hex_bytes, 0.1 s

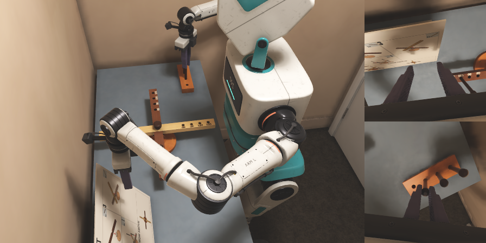R 15 1019 1273, 1 100 0, 48 0 87, 17. L -175 903 568, 0 100 0, -14 0 99, 56. Base. Camera 1143, 0 75 66, 100 0 0

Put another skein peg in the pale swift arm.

7FE802790800800800F0C8008008008008008008F4800800800
